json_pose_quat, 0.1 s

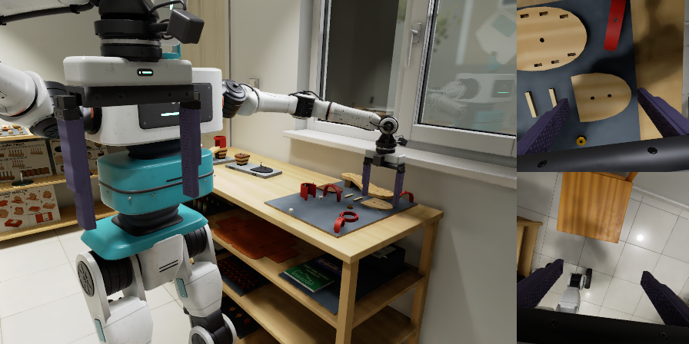R 459 -276 319, 0 0 -100, 0 -100 0, 128. L 370 678 48, 0 0 -100, 99 -17 0, 112. Base. Camera 830 -478 472, -65 71 -28, 74 67 1
{"right": {"position": [0.459, -0.276, 0.319], "rotation": [0.000, -1.000, 0.000, 0.000], "gripper": 0.128}, "left": {"position": [0.370, 0.678, 0.048], "rotation": [0.001, -0.764, -0.646, 0.000], "gripper": 0.112}, "base": [0.000, 0.000, 0.000]}

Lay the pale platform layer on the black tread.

{"left": {"position": [0.370, 0.677, 0.034], "rotation": [0.002, -0.764, -0.646, 0.001]}}
